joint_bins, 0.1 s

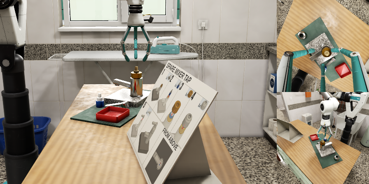R joints 112 15 -118 97 110 -67 159, 572 15 204, 0 0 -100, 8 -100 0, 68, tips 0 -40 199, 35 20 199, -35 21 200. Torso joints 488. Camera 656 -1568 484, -4 96 -27, 100 5 0

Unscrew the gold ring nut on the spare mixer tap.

127 128 127 128 127 130 128 100 128 128 128 128 128 128 128 128 128 128
